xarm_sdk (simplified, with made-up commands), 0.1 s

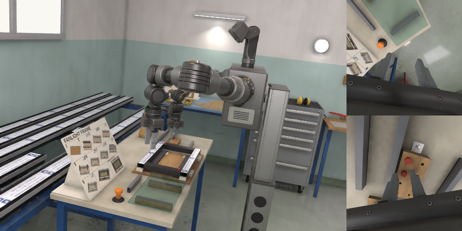R 468 -461 875, -1 1 -100, -89 -46 0, 25. L 393 442 1127, 0 0 -100, -65 76 0, 50. Base. Camera 64 1695 1593, 19 -95 -25, -97 -22 11
right.set_servo_cartesian([467.6, -461.0, 875.5, 179.9, 0.5, -62.4])
right.set_gripper_position(190)
left.set_servo_cartesian([393.3, 441.5, 1126.6, 180.0, 0.4, -139.8])
left.set_gripper_position(384)
base.move(0.0, 0.0, 0.0)

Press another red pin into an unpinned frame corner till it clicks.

right.set_servo_cartesian([468.5, -461.6, 865.3, 180.0, 0.4, -62.4])
left.set_servo_cartesian([393.3, 441.5, 1126.5, 180.0, 0.4, -139.8])
base.move(0.1, 0.0, 0.0)
